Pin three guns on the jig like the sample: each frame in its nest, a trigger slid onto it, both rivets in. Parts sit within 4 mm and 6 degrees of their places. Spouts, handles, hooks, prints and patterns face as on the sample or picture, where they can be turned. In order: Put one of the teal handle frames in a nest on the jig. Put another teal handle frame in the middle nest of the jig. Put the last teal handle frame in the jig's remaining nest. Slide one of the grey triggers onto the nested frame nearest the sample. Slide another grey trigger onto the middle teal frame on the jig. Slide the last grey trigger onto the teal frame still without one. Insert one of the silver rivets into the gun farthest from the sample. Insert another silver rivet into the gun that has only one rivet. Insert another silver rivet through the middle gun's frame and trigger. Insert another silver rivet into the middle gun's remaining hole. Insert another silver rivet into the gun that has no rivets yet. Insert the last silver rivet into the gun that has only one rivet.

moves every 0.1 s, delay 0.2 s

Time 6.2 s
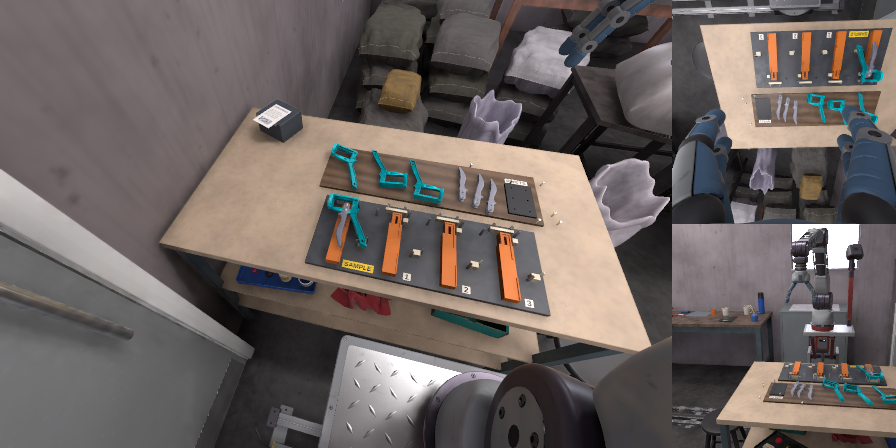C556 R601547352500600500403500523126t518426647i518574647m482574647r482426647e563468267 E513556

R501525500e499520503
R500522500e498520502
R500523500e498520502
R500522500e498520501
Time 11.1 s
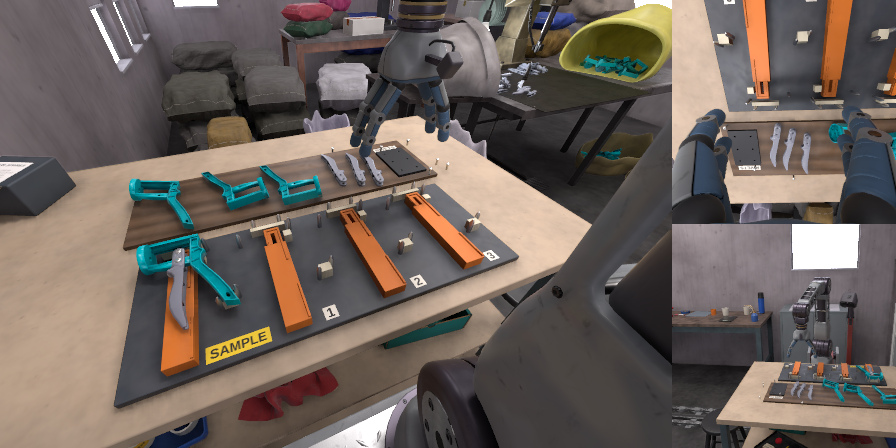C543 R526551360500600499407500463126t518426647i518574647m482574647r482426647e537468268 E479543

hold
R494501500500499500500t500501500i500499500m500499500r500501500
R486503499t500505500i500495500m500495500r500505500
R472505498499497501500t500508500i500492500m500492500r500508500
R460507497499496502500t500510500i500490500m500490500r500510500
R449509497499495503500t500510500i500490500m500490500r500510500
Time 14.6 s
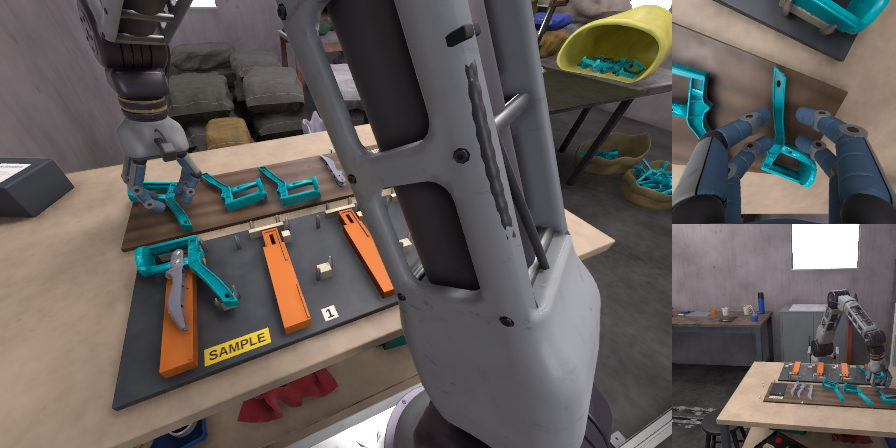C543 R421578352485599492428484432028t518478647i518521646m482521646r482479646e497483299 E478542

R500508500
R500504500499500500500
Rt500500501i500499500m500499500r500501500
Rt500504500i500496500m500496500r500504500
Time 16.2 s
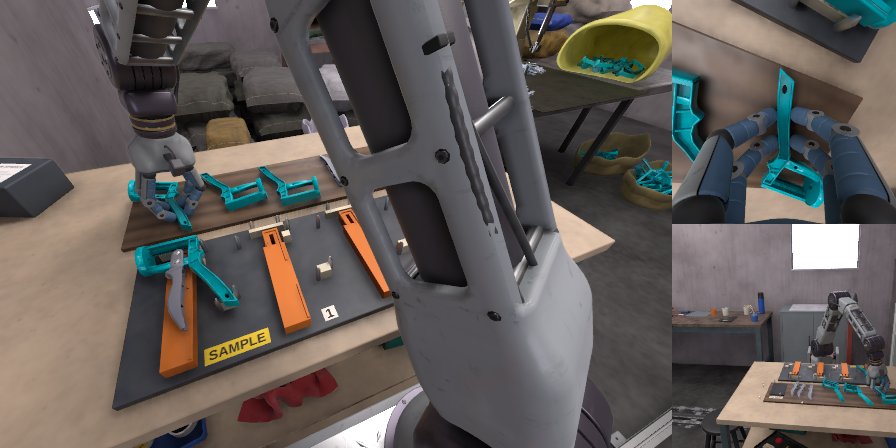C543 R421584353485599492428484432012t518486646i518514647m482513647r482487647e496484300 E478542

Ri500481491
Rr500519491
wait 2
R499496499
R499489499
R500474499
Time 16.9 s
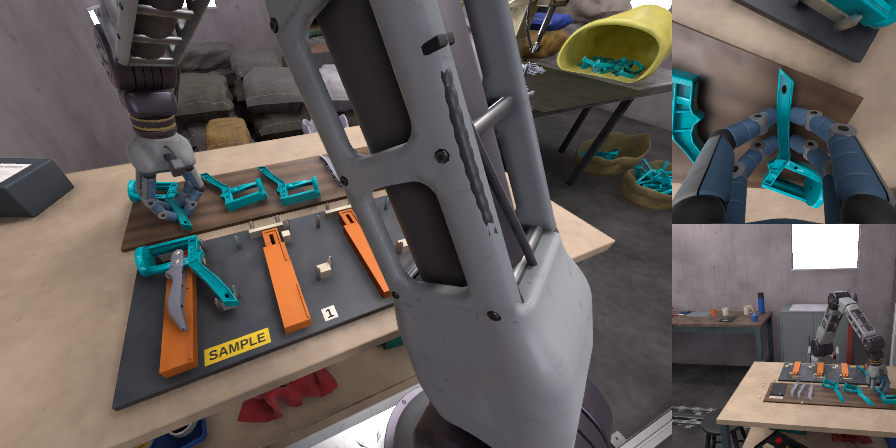C543 R421584353485599491428483432009t518487646i518513646m482512646r482488646e496484300 E478542

R503464498
R512460494501499500500
R522465490501499499500
R536476484502498497500
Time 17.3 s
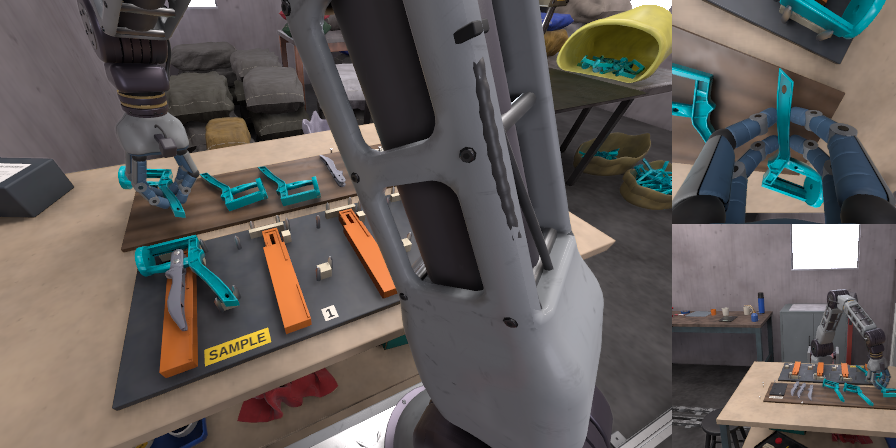C543 R422573352485599491428483432009t518487646i518513646m482512646r482488646e498482298 E478542

R546488479502497496500
R552496475502496496500
R554499474502497496500
R554500474502497496500
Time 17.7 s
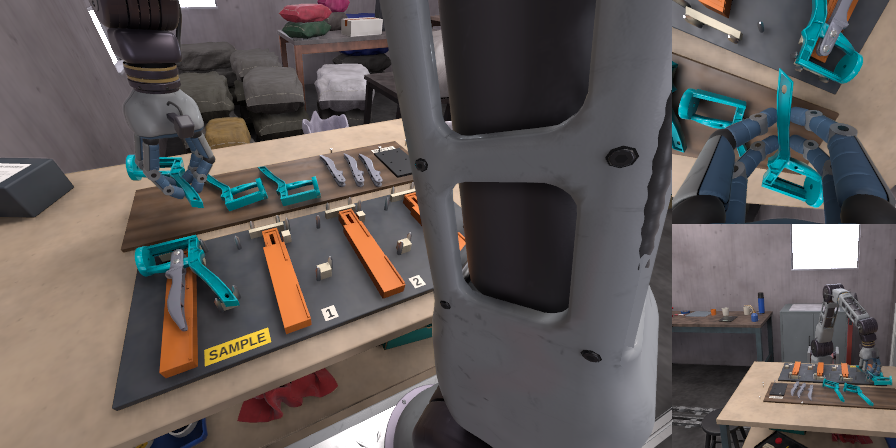C543 R437565345489599494430488429009t518487646i518513646m482512646r482488646e509475290 E478542

R554500475502497496500
R554500475502496496500
R554499475502496496500
R554500474502497496500
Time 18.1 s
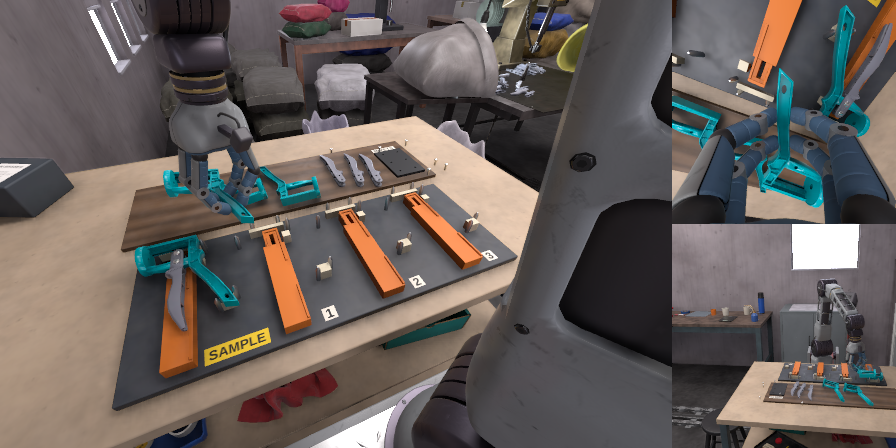C543 R459565335494600496433493426009t518487646i518513646m482512646r482488646e524470277 E478542

R551502476502497496500
R543509480502497496500
R532516485501498497500
R518518491
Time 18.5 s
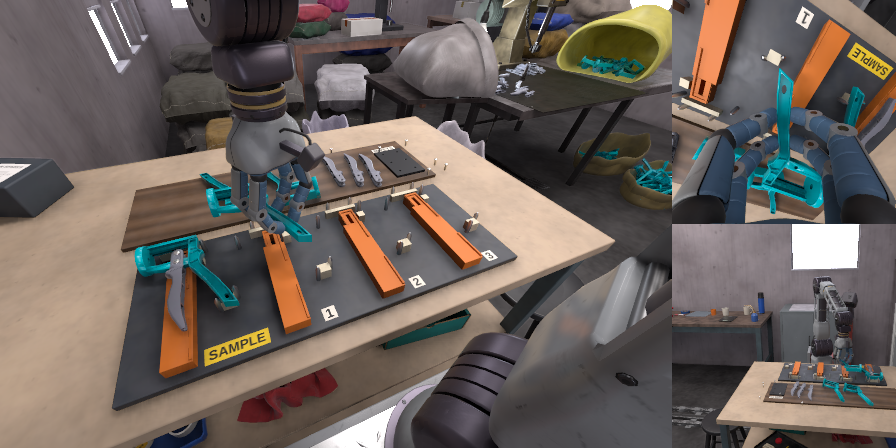C543 R480566325499600499436498423009t518487646i518513646m482512646r482488646e539468262 E478542

R508515496500500499500
R501509499
R500504500
hold
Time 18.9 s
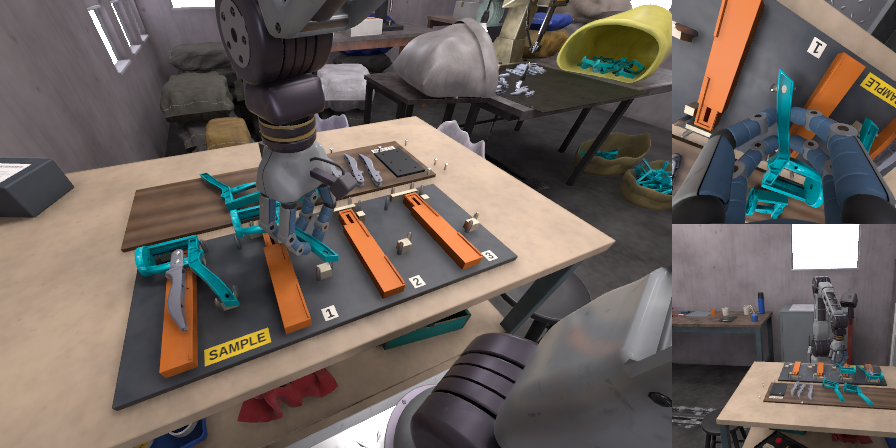C543 R487572322501600500437500422009t518487646i518513646m482512646r482488646e542468258 E478542

hold
R500499500
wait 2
R500504500
R500508500
R500511500
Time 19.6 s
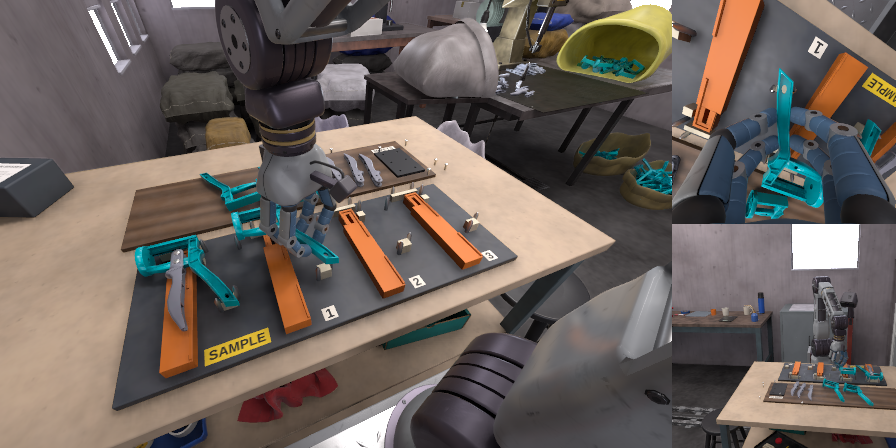C543 R487573322501600500437501422009t518487646i518513646m482512646r482488646e542468258 E478542

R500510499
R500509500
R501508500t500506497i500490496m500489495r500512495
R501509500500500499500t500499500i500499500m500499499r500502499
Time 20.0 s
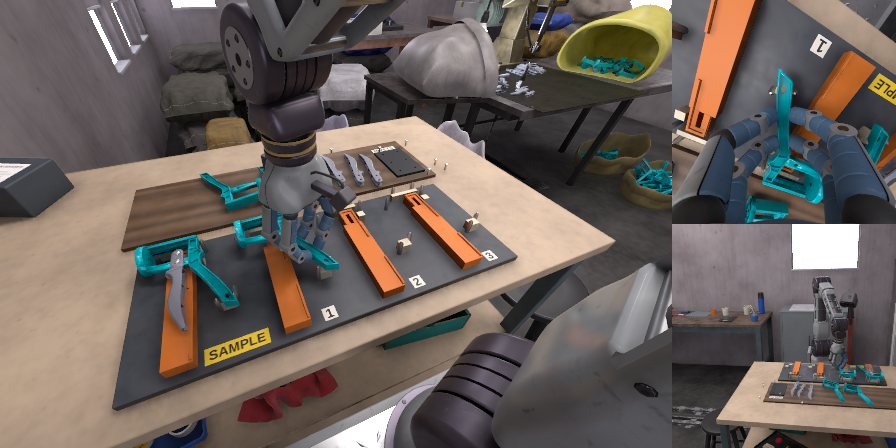C543 R487577322501600500437501422001t518492645i518508645m482509645r482490645e541468260 E478542

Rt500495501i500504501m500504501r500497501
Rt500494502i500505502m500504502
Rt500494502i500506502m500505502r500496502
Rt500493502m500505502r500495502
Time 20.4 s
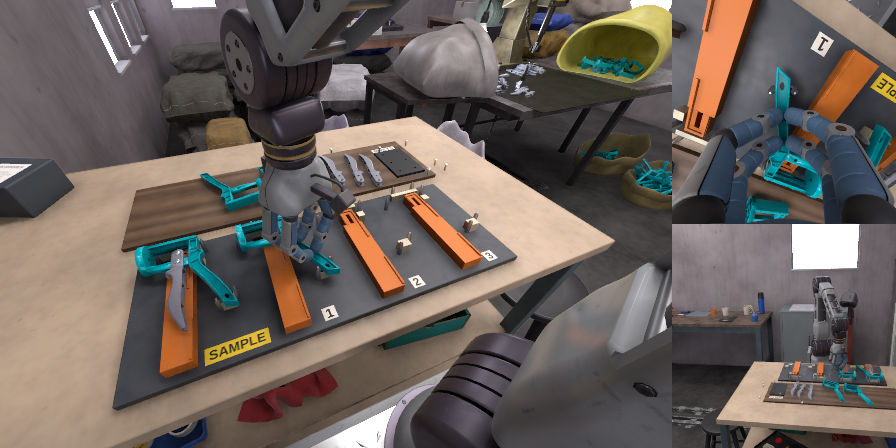C543 R487577322501600501437501422001t518492644i518509644m482509644r482490645e541468260 E478542

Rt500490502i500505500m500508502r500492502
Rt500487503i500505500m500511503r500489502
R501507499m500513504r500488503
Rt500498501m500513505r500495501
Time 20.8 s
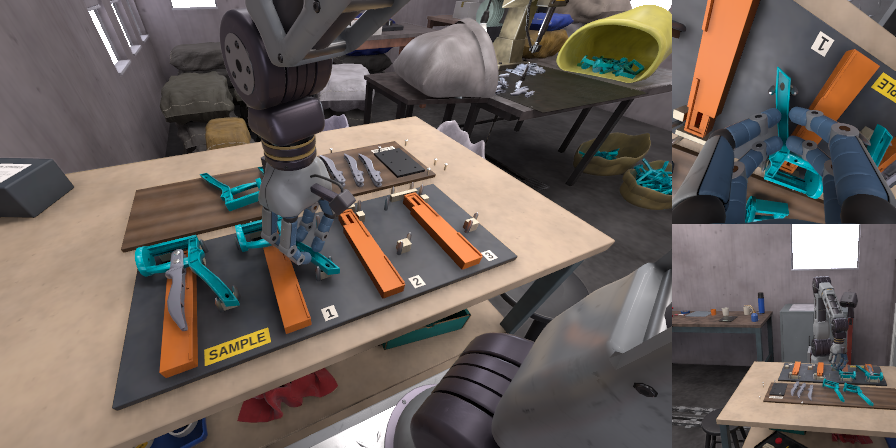C543 R487577322501600501437501422012t518487645i518514646m482510644r482490644e541468260 E478542

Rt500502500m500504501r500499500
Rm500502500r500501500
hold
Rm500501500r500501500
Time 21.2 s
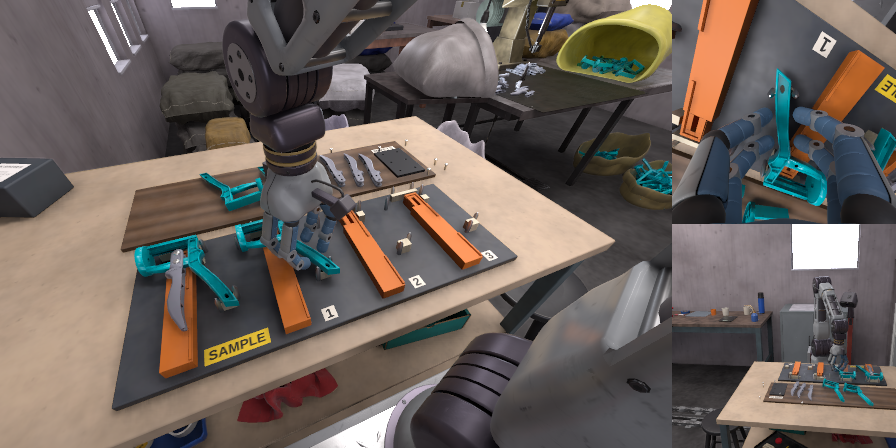C543 R487579322502600500437501422021t518481647i518518646m482519647r482480647e540468260 E478542

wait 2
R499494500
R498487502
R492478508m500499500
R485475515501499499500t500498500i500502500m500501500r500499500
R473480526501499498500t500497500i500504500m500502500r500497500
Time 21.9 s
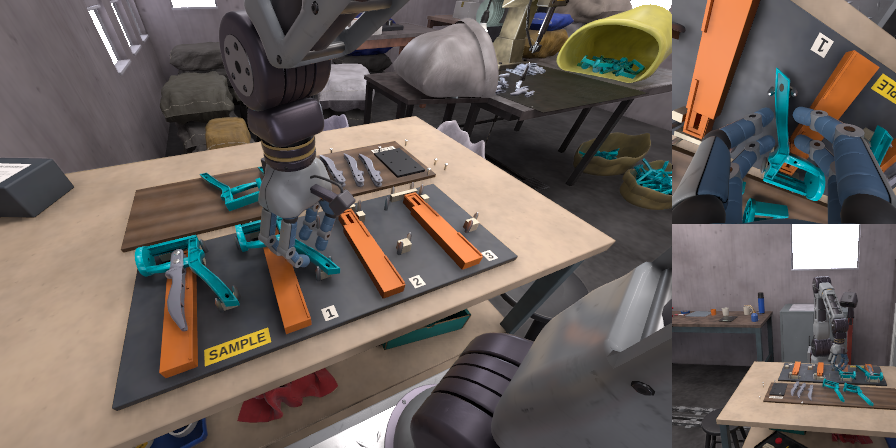C543 R487576322502600500437501422021t518481647i518518646m482520647r482481647e541468260 E478542

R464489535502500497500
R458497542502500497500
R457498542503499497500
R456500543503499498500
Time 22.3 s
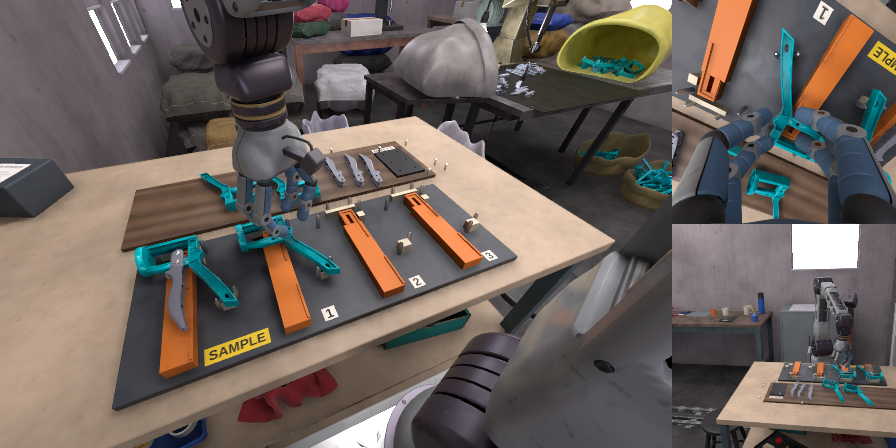C543 R477569332504600501438504422026t518479647i518521646m482521647r482479647e534468267 E478542

R456500543503500498500
R456501543502500498500
R456500542503499497500
R457500542503499497500
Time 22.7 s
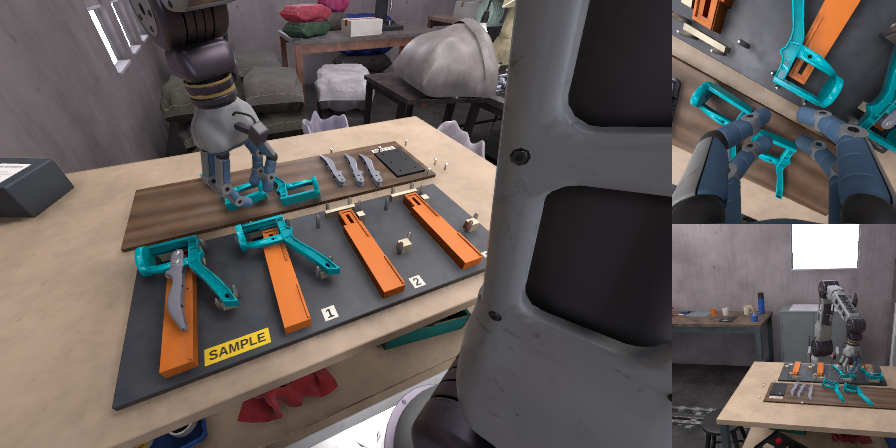C543 R460568349508600505439509422028t518478647i518522646m482522647r482478647e518472283 E478542

R458501541503500498500
R463506537502500498500
R469510530502499499500
R481514519
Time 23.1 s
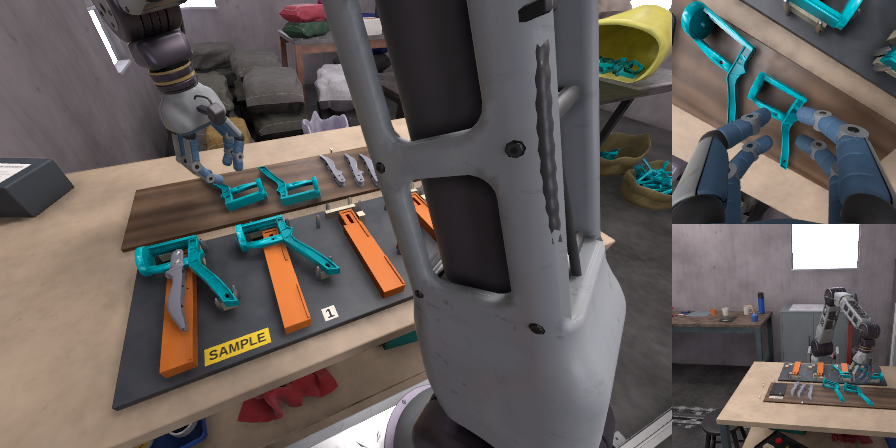C543 R443568366512599508440514422028t518478647i518522646m482522647r482478647e501480298 E478542

R491514509501500500500
R498509502
hold
hold
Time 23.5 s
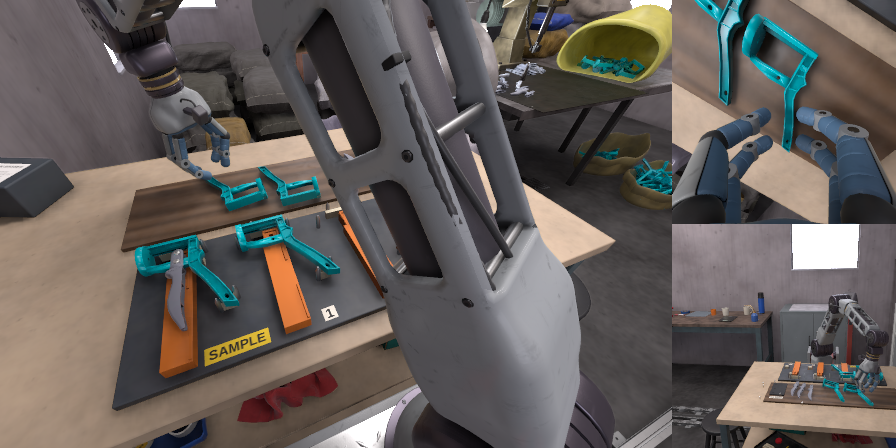C543 R434573374514599509440516421028t518478647i518522646m482522647r482478647e492488306 E478542

hold
hold
R500505501500501500500
R499511501500502499500
R499518501500503499500
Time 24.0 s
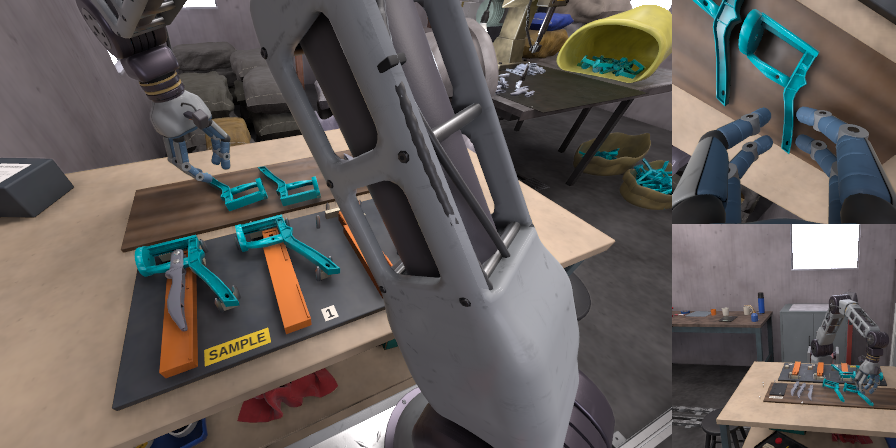C543 R434574374514599510440516422028t518478647i518522646m482522647r482478647e492488306 E478542

R499519500
R500518500500502500500
R500515500
hold
